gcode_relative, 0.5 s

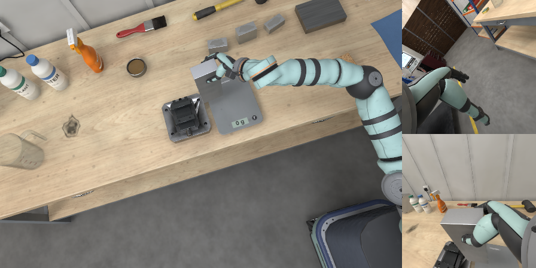R 536 -697 280, 81 -3 -59, -8 -100 -6, 31, tips 3 20 103, 19 62 105, 4 65 106. L 479 -11 239, 0 0 -100, -100 0 0, 81, tips 13 10 103, 18 -89 104, 3 -90 105. Camera 554 -249 1105, 5 -31 -95, -95 27 -14

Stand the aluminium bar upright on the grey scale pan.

T1 G91 G1 X-48.0 Y-4.5 Z-39.5 A1.3 B0.3 C-1.7 S15.9
